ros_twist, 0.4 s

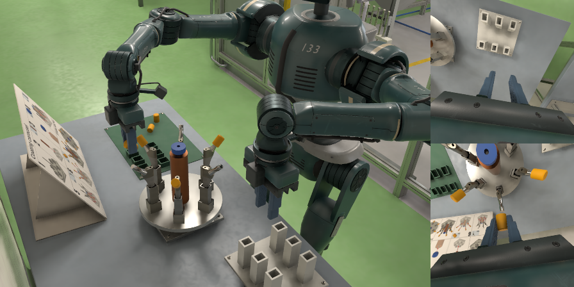R 581 -66 279, 0 0 -100, 11 99 0, 20. L 471 299 293, 0 1 -100, 11 99 1, 31. Base. Camera 945 751 895, -50 -65 -57, -80 60 1

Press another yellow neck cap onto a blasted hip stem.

right_twist: {linear: {x: 0.024, y: -0.002, z: -0.035}, angular: {x: 0.00, y: 0.00, z: 0.00}}
right_gripper: {position: 0.000}
left_twist: {linear: {x: 0.000, y: 0.000, z: 0.000}, angular: {x: 0.00, y: 0.00, z: 0.00}}
left_gripper: {position: 0.031}
cmd_vel: {linear: {x: 0.000, y: 0.000}, angular: {z: 0.000}}
